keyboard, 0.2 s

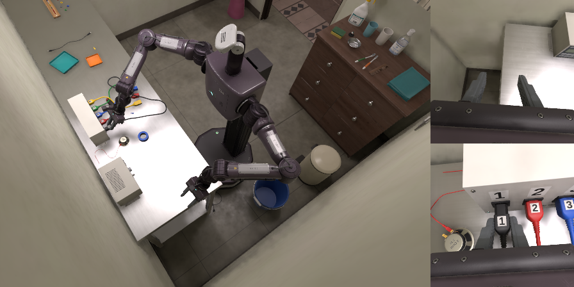R -528 1484 785, -49 80 -35, -57 0 82, 25. L -55 1344 318, -53 76 -37, -58 0 82, 52. Base. Camera 2400, 6 91 42, 100 -6 0

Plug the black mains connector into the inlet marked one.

R> a3 s3 x24
